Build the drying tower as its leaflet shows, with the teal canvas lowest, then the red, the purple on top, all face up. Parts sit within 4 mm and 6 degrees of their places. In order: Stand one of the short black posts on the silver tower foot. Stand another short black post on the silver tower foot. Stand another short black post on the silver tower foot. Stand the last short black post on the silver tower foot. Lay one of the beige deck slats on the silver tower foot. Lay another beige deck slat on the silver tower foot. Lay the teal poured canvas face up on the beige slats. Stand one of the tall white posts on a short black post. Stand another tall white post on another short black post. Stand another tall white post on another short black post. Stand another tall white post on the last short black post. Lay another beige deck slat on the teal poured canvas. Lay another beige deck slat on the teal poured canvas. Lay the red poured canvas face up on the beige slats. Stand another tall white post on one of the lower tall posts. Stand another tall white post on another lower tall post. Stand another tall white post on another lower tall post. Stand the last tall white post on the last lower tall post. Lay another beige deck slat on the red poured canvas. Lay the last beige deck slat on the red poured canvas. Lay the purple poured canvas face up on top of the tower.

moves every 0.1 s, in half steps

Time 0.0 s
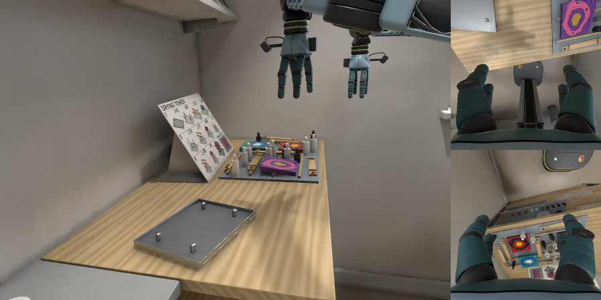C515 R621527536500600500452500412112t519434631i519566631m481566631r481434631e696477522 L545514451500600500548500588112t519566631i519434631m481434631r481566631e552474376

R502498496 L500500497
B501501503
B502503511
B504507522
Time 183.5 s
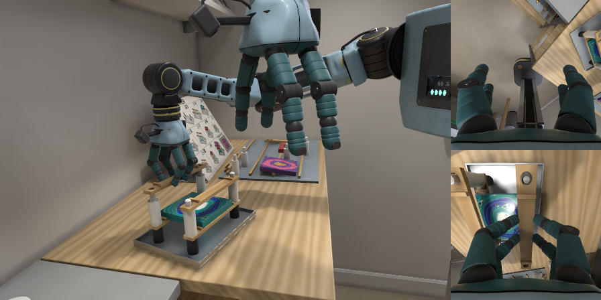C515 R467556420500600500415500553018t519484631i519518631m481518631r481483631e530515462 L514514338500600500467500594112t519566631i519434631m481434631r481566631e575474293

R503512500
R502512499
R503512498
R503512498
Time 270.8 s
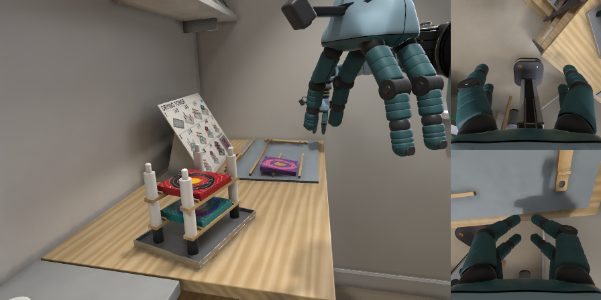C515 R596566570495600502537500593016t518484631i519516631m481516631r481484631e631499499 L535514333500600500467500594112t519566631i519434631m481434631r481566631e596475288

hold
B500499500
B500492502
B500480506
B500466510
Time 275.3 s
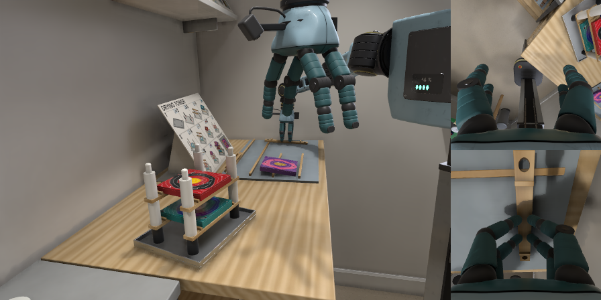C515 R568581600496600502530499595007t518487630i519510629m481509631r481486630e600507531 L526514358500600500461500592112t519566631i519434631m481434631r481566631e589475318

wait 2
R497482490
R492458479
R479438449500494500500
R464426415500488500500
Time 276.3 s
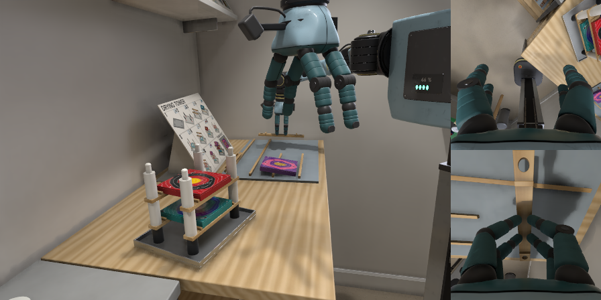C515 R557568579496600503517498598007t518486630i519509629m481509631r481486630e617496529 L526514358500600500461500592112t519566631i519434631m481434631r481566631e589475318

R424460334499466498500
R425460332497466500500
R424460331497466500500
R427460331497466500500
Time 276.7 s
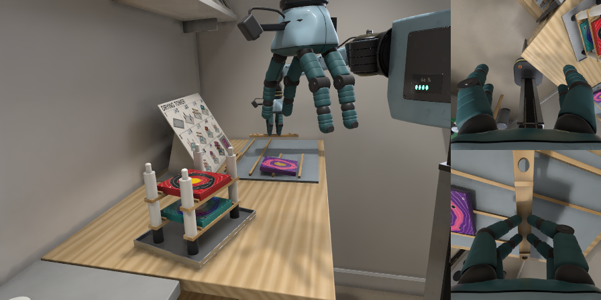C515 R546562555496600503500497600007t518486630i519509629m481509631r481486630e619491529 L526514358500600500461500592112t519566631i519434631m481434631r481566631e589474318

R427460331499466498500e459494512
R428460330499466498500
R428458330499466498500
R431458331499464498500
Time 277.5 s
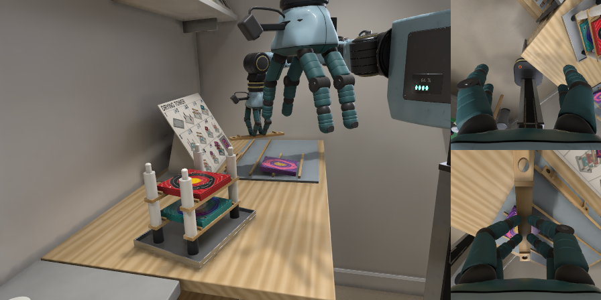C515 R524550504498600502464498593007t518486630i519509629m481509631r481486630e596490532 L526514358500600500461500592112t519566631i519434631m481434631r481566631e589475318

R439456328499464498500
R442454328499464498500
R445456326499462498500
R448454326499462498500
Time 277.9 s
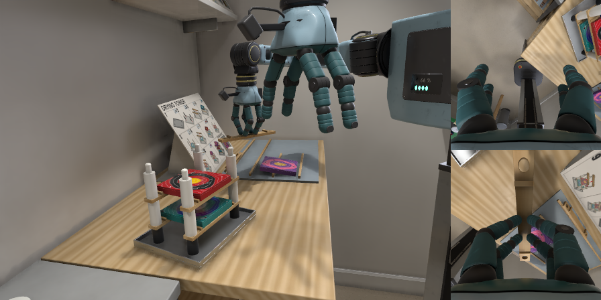C515 R515544482499600501449498586007t518487630i519509629m481509631r481486630e572493528 L526514358500600500461500592112t519566631i519434631m481434631r481566631e589475318

R449454325497462500500
R451454327497462500500e353504396
R451454327498462501500e365496382 Le500496503
R451454327498462501500
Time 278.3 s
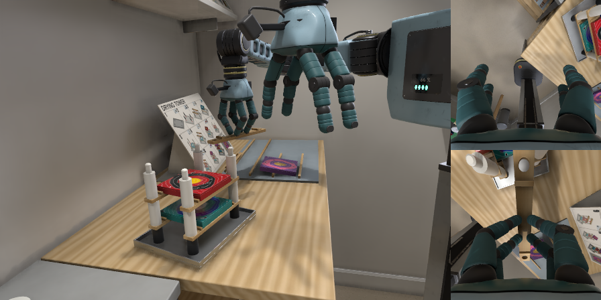C515 R506537452500600501431500573007t518487630i519509629m481509631r481486630e549494514 L526514358500600500461500592112t519566631i519434631m481434631r481566631e589474318

R452460333498460501500
R453466337498460501500
R455482340498468501500
R456498345
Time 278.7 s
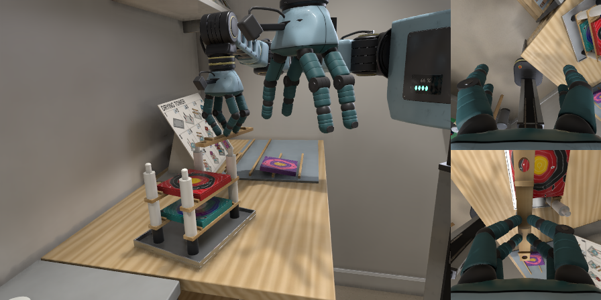C515 R498531427501600500418500557007t518487630i519509629m481508631r481486630e534493492 L526514358500600500461500592112t519566631i519434631m481434631r481566631e590474318

R464512366
R472518395
R484516436
hold
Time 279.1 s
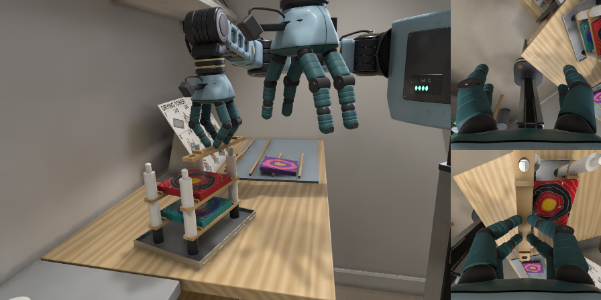C515 R493533409501600500416501554007t518487630i519509629m481508631r481486630e529493475 L526514358500600500461500592112t519566631i519434631m481434631r481566631e590474318

hold
R499502498
hold
hold
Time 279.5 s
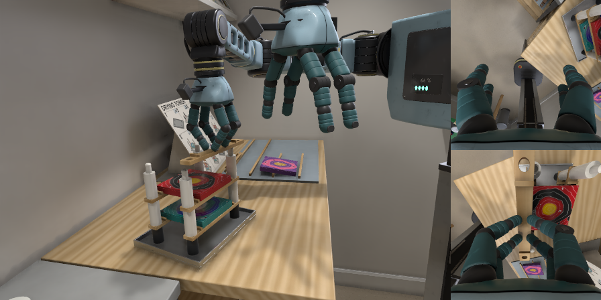C515 R492534408500600500416500554006t518487630i519509629m481508631r481486630e529493474 L526514358500600500461500592112t519566631i519434631m481434631r481566631e590474318

hold
R500500503
R496502505503500500500
R493504507503498500500
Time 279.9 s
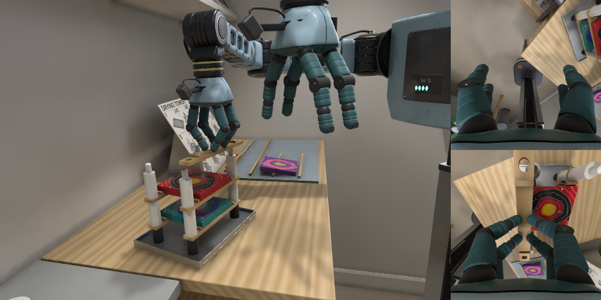C515 R492534408500600500416500554006t518487630i519509629m481508631r481486630e529493474 L526514358500600500461500592112t519566631i519434631m481434631r481566631e590474318

R491504509
R491504509503498500500
R491506509503498500500
R491506509503498500500
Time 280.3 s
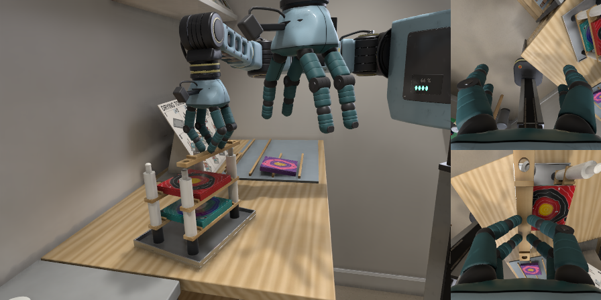C515 R490535409500600501415499553006t518487630i519509629m481508631r481486630e529493473 L526514358500600500461500592112t519566631i519434631m481434631r481566631e590474318

R492508506
R495510503
R498512504
R500514503e499496496
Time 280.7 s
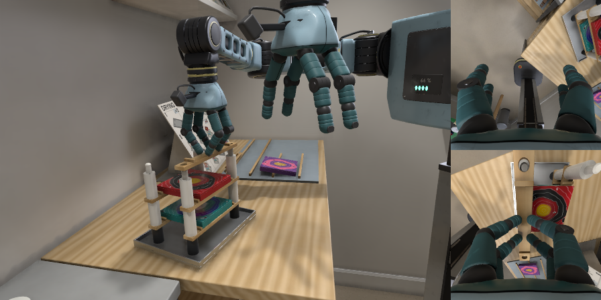C515 R489537410500600502415499553007t518486630i519509629m481508631r481486631e529494473 L526514358500600500461500592112t519566631i519434631m481434631r481566631e590474318

R501514502e499500498
R503514500
R503514500
R503514500
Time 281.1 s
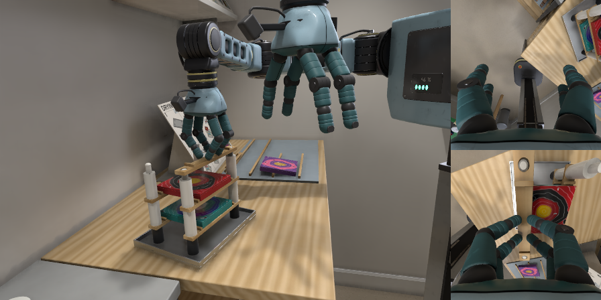C515 R489539410500600502415499553007t518486630i519509629m481508631r481486631e529494474 L526514358500600500461500592112t519566631i519434631m481434631r481566631e590474318

R503514500
R503514500
R504514499
R504510499
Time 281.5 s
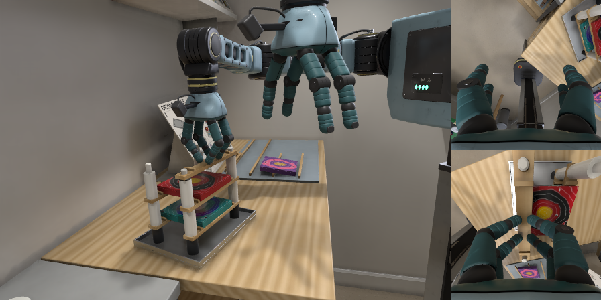C515 R489541410500600502415499553007t518486630i519509629m481508631r481486631e529495474 L526514358500600500461500592112t519566631i519434631m481434631r481566631e590474318

hold
hold
hold
R503498500
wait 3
Rt500509497i500487494m500482491r500516493
Rt500503498i500496497m500493495r500508496
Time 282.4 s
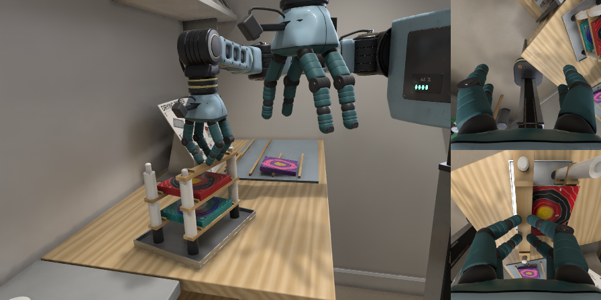C515 R489542410500600502415499553007t518486630i519509629m481508631r481486631e529495474 L526514358500600500461500592112t519566631i519434631m481434631r481566631e590474318

Rt500495501i500507501m500507499r500497500
Rt500491501i500513501m500514500r500492500
Ri500514502m500515501r500490501
Ri500509502m500510501r500493501
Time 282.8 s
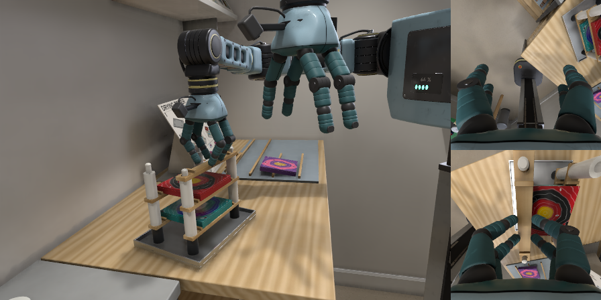C515 R489542410500600502415499553024t518479631i519519630m481519631r481481631e529495474 L526514358500600500461500592112t519566631i519434631m481434631r481566631e590474318

hold
Ri500501500m500501500
R502490499
R502468499
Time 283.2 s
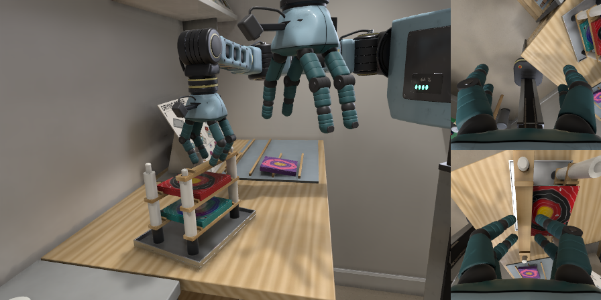C515 R489542410500600502415499553029t518477631i519522631m481523631r481478631e529495474 L526514358500600500461500592112t519566631i519434631m481434631r481566631e590474318

R502442506
R506418525
R509416550502498499500t500501500i500498500m500498500r500502500
R512446580499494496500t500505499i500492498m500492498r500508498
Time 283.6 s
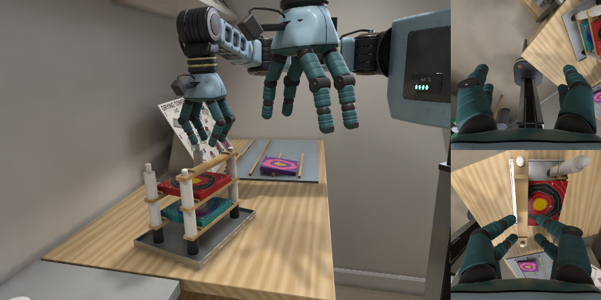C515 R489531414500600502415499552028t518478631i519522631m481522631r481478631e529492476 L526514358500600500461500592112t519566631i519434631m481434631r481566631e590474318

R513484608499492491500t500501500i500498500m500498500r500502500
R515518632496492488500t500506498i500491497m500491497r500509497
R516540650496490488500t500500501i500502501m500502501r500498501e548516616
R519550665496490488500
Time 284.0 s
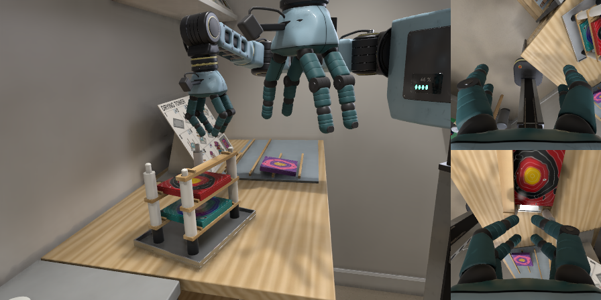C515 R491532433504600500412504548019t518482630i519517630m481517630r481483630e533493490 L526514358500600500461500592112t519566631i519434631m481434631r481566631e590474318

R521558674496490488500
R523560677495490486500
R524562679495490486500
R524562679495488486500
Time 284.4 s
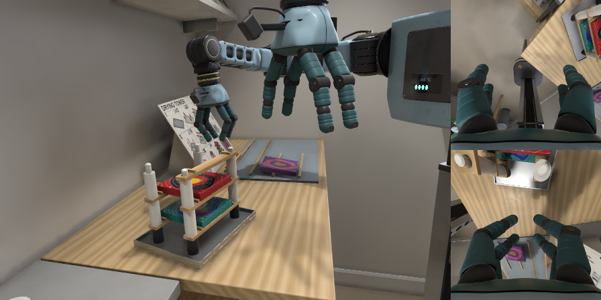C515 R494542460511599498410511543023t518480631i519520631m481520631r481480631e545496508 L526514358500600500461500592112t519566631i519434631m481434631r481566631e590474318

R523564677495488486500
R523566677494488487500
R522566676494488487500
R523568675494488487500
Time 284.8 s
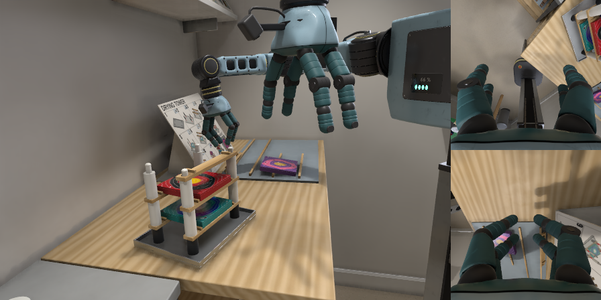C515 R497552487518598494409519537023t518480631i519520631m481520631r481480631e556496519 L526514358500600500461500592112t519566631i519434631m481434631r481566631e590474318

R521570674494488487500
R521570674492486486500
R521570671492486486500
R522568669
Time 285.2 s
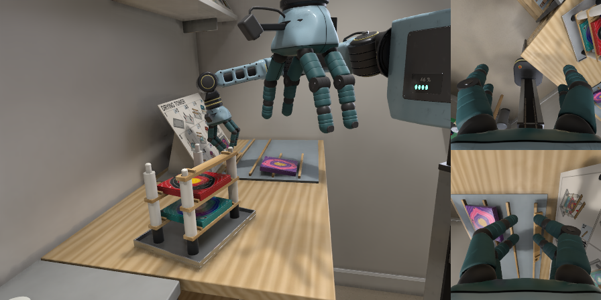C515 R499563513526596491408528529023t518480631i519520631m481520631r481480631e561497522 L526514358500600500461500592112t519566631i519434631m481434631r481566631e590474318

R521562654
R518550629
R516536594
R511520556
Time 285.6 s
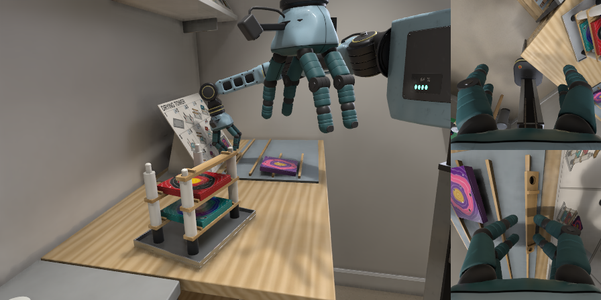C515 R502571533528596491409530528023t518480631i519520631m481520631r481480631e559499521 L526514358500600500461500592112t519566631i519434631m481434631r481566631e590474318

hold
hold
hold
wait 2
R502502499
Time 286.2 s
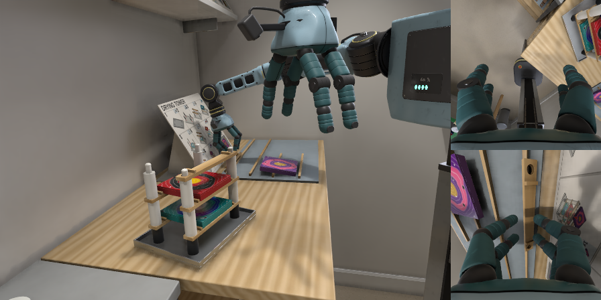C515 R502572535528596492408529528023t518480631i519520631m481520631r481480631e559499521 L526514358500600500461500592112t519566631i519434631m481434631r481566631e590474318

R502506499
R502512499
R503514498
R503514498
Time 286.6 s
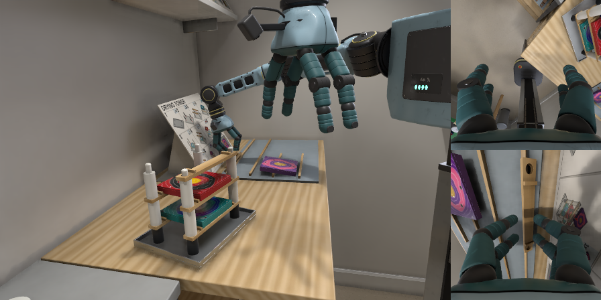C515 R502573535528596492408529528023t518480631i519520631m481520631r481480631e558500520 L526514358500600500461500592112t519566631i519434631m481434631r481566631e590474318

R503512498
R503512498
R503512498
R503514498
